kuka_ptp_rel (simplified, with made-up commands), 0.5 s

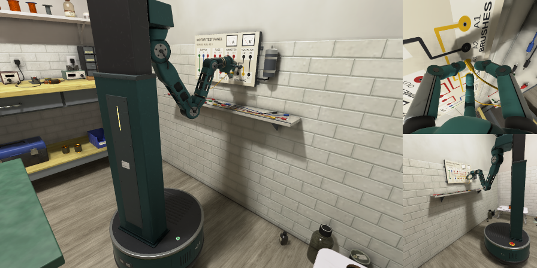R joints 29 24 135 10 -62 -148, 575 -175 1017, 90 6 -44, -38 61 -69, 21, tips 0 -19 153, 17 10 152, -16 9 153. Torso joints 501. Base. Camera -708 -665 1133, 82 44 -37, 48 -88 1

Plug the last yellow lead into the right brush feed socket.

PTP_REL {A1 2.20, A2 0.74, A3 4.17, A4 -1.51, A5 -5.31, A6 0.81}
GRIP(21.7)
SET_base({forward -0.3, left 0.0, turn_left -0.01})
